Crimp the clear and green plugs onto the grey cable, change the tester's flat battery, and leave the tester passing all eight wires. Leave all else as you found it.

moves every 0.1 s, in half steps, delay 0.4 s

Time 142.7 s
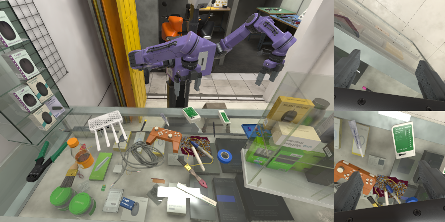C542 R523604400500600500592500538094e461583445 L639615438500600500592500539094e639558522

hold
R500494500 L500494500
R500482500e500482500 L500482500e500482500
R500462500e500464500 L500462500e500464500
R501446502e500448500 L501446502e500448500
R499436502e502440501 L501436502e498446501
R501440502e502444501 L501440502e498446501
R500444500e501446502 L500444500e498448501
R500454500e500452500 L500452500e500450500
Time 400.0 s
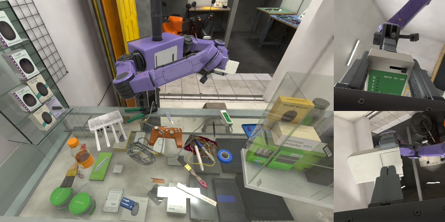C542 R568582432543547578412499548000e465583381 L570586439457453423477588460063e597607565

R497498495
hold
L498498499
hold
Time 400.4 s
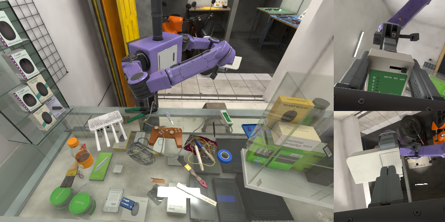C542 R573582440536547581409499541000e474583380 L575586447463453420480589458063e592607574

hold
R509510518
R517520533
R521526540
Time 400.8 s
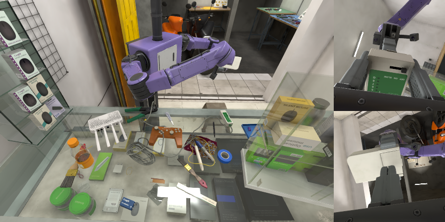C542 R572582439537546581409499542000e474583380 L574586446463454420480589458063e592607574

R520522536
R514516529500502500500
R509514525
R497510521
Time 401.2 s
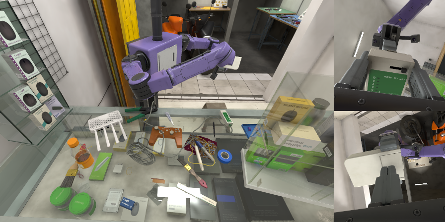C542 R574584442536546581409499541000e475583380 L574586446463454420480589458063e592607574

R488508524
R481506524
R479506524
R479506522
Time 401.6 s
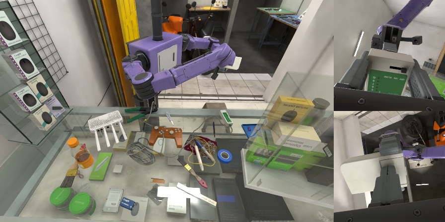C542 R577587446538546580409500543000e478583381 L575587447463453420480589458063e592607575

R479504522
R476504521
R476504521
R476502519
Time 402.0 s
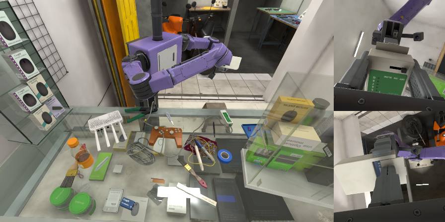C542 R574587448538546580410500543000e475583381 L575587447463453420480588458063e592607575

R475500515
R478494502e491508496
R482490488499496502500e493502498
R499486471491498506500e505490503
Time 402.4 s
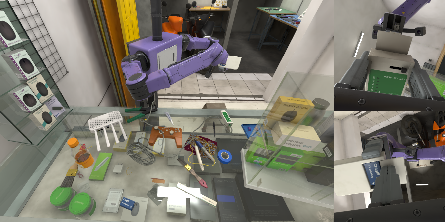C542 R570587449538546580410500543000e472583379 L575587447462453420480588458063e592607575

R512484466484500508500e515466510
R521488472474500513500e532456519
R525492477469500514500
R527492478467500515500
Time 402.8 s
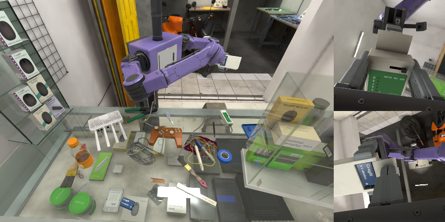C542 R566585449537547580409499542000e470583379 L574586446463454420480589458063e592607574

R527492478468500513500
R518494483480500509500
R508498492489500505500
hold
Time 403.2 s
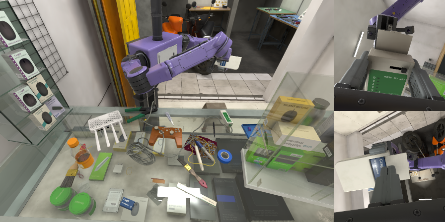C542 R570583443533562572409499542000e474577381 L574586446463453420480589458063e592607574

hold
hold
R506506513
R512510524501500498500
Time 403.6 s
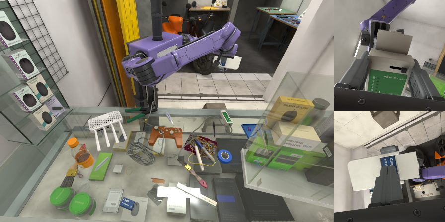C542 R573583441529572564409499542000e480570386 L575586446463453420480589458063e592607574

R514514531
R512512528
R510512522
R507510517
